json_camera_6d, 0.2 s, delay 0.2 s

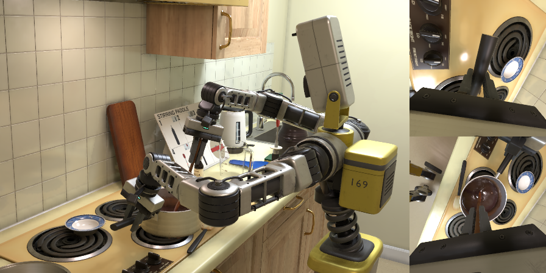R -31 70 1463, -28 95 17, -94 -23 -26, 9. L -209 244 1350, -40 82 41, -75 -55 36, 23. Base. Camera 673, 4 -97 -25
{"right": {"position": [-0.031, 0.070, 1.463], "rotation": [0.208, 0.228, -0.951, -0.937, -0.232, -0.260], "gripper": 0.009}, "left": {"position": [-0.209, 0.244, 1.350], "rotation": [-0.522, 0.166, -0.837, -0.752, -0.552, 0.359], "gripper": 0.023}, "base": [0.000, 0.000, 0.000]}

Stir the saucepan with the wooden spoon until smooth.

{"right": {"position": [-0.027, 0.055, 1.527], "rotation": [0.179, 0.310, -0.934, -0.952, -0.185, -0.244], "gripper": 0.000}, "left": {"position": [-0.209, 0.244, 1.350], "rotation": [-0.516, 0.167, -0.840, -0.755, -0.551, 0.354], "gripper": 0.017}, "base": [0.000, 0.000, 0.000]}
